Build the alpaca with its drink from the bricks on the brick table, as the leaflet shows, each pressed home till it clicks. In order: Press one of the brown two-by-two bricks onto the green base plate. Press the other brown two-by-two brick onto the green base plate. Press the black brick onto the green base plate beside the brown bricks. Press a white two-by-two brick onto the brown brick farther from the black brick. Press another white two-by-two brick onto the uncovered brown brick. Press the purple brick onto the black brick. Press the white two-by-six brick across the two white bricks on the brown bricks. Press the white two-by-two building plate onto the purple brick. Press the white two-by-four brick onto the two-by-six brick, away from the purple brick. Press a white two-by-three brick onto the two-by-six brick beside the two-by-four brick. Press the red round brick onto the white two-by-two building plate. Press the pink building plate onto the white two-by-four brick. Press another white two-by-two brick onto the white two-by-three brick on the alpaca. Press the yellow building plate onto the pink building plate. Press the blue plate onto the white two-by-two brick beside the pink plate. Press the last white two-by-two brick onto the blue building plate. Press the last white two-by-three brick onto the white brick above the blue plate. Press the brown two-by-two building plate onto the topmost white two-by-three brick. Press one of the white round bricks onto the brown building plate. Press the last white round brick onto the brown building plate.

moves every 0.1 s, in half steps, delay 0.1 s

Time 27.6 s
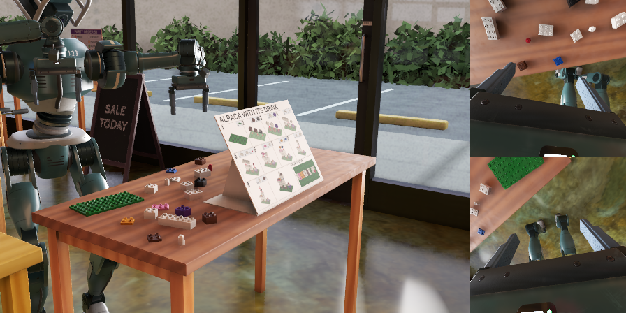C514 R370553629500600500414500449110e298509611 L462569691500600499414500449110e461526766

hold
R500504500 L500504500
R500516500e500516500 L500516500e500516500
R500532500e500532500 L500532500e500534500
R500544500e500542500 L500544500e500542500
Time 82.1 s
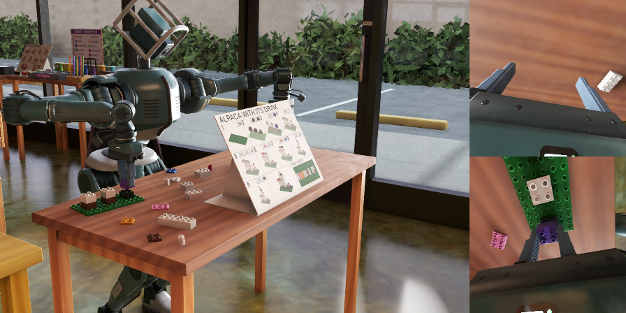C514 R421612617501600500428500569030e346556618 L547597747500600499436500424110e522553817

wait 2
R498504504500500502500
R493508505
R494510503
R498508502
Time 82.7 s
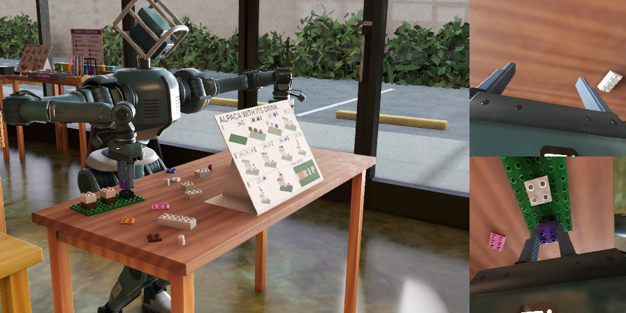C514 R420613617500600500428500569030e345556618 L547597747500600499436500424110e522553817

R500508502
R500508500
R500508500
R500508500
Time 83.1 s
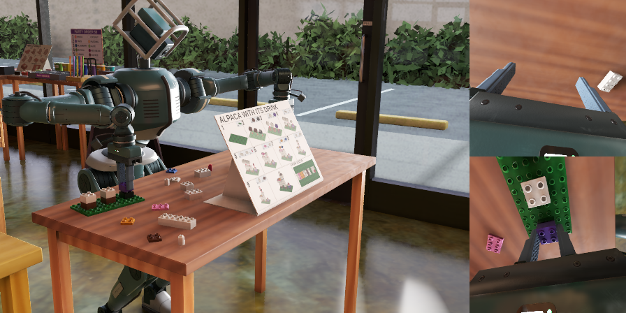C514 R420614618500600500428500569030e345556618 L547597747500600499436500424110e522553817

R500512500
R500518500
R500518500
R500520500
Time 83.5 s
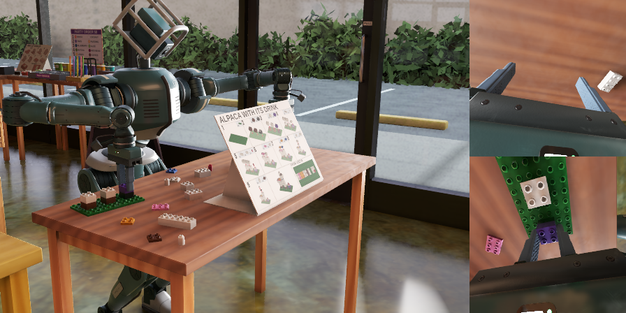C514 R420615618500600499428500569030e345556618 L547597747500600499436499424110e522553817

R500522500
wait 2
R500512500
R500502500502500500510
R500500500
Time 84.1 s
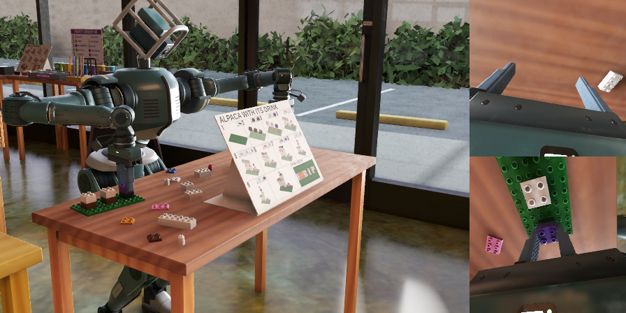C514 R420615618500600500428500569032e345556618 L547597747500600499436499424110e522554817

hold
hold
hold
hold
R500490500
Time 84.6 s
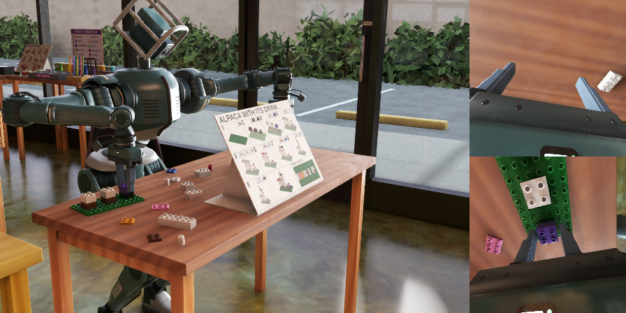C514 R420615618500600500428500569040e345556618 L547597747500600499436500424110e522554817

R502476498500502500500
R514464485500508500500
R526458469500516500507
R537466454500526500500e538468482
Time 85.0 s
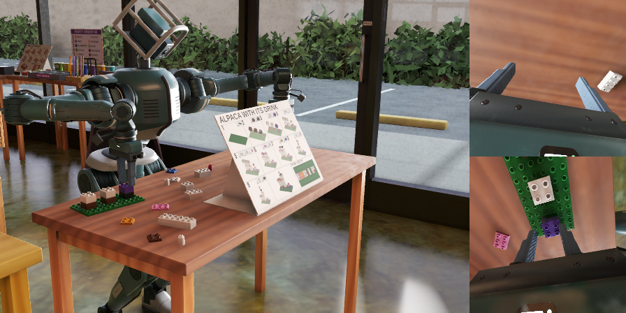C514 R422609615500600500431500573041e346555617 L547597747500600499436500424110e522553817

R546478445500534500500
R547488443500536500500
R544494446500534500500
R542494448498534500500
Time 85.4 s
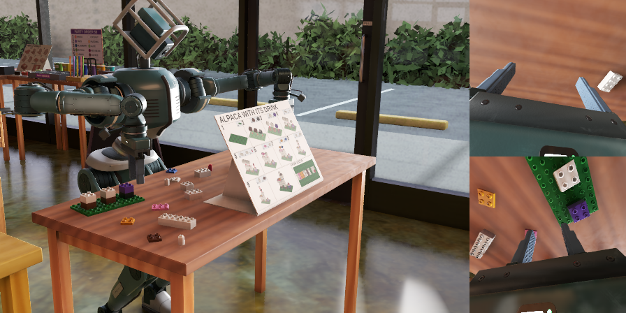C514 R432605604500600501451499587047e356549613 L547597747500600499436500424110e522553817

R540494450498534500500
R539496452498536498500e545480491
R539496452498536498500
R537496452498534500500
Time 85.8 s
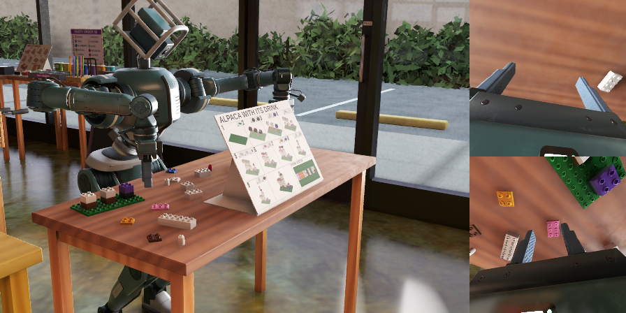C514 R441604593500600500477500597047e367545610 L547597747500600499436500424110e522553817

R537500452500534500500
R540500450500534500500
R542502450498536500500
R544504448498536498500
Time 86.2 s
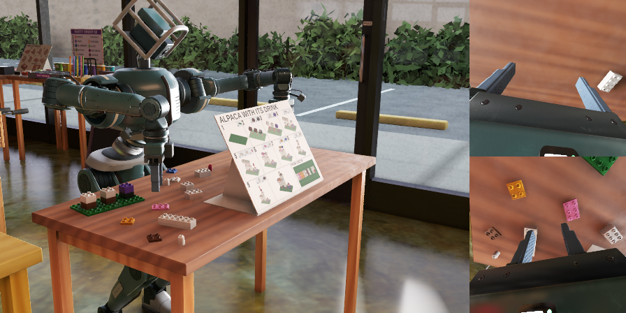C514 R450604582500600501503499600047e379543609 L547597747500600499436500424110e522553817

R544508446498534498500
R544518446498532500500
R540526450498530500500
R528530463498524500500
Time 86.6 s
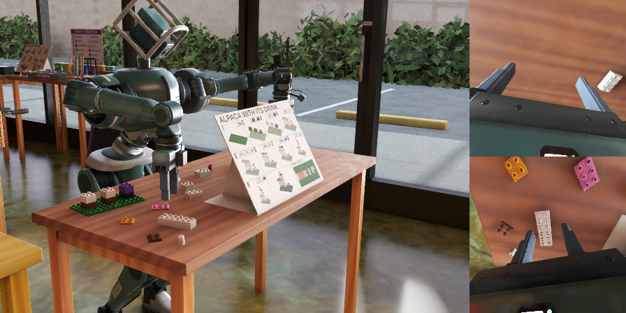C514 R460607570500600500529500596047e393545608 L547597747500600499436500424110e522553817

R516530480498514500500
R507524491500506500500
R500516496500502500500
hold
